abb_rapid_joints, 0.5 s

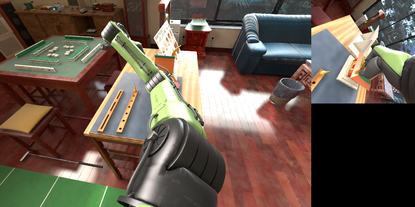R joints 40 60 73 -113 35, 376 -679 226, -39 -8 -92, 11 -99 4, 0, tips 15 36 124, 17 54 126, 6 43 68, -10 41 61. Torso joints 681. Base. Head -70 46. Camera 64 -76 600, 24 -65 -72, -94 -34 -1
MoveAbsJ [40.0,60.2,73.1,-113.2,34.8], vmax, fine, tool0;
g_MoveTo 0.0;
Set_thumb [15.2,36.4,124.0];
Set_index [16.6,54.3,126.2];
Set_middle [6.5,43.5,67.8];
Set_ring [-9.8,41.2,60.5];
Set_torso [681.3];
Set_base [0.0,0.0,0.0];
Set_head [-70.0,46.1];

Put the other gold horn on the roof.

MoveAbsJ [53.5,67.5,58.7,-103.0,21.8], vmax, fine, tool0;
Set_thumb [15.9,42.0,122.3];
Set_index [17.4,47.8,123.5];
Set_middle [6.5,43.5,67.6];
Set_ring [-9.8,40.5,61.2];
Set_torso [679.4];
Set_head [-69.9,46.1];
